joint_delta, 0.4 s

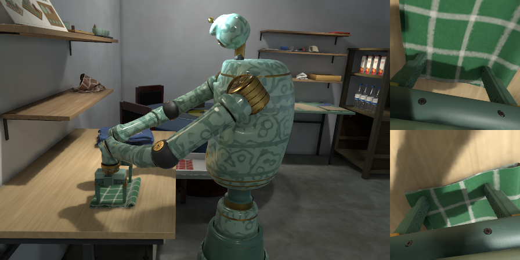R joints 62 11 -77 56 87 -91 -19, 532 -95 819, 1 1 -100, -100 0 -1, 90. L joints 55 10 -64 60 79 -100 -15, 518 91 819, 0 0 -100, -100 -1 0, 90. Torso joints 390. Base. Camera 243 1149 1397, -3 -97 -26, -100 2 5

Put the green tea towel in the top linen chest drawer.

R497499500495496506496500 L499496499492495507495500
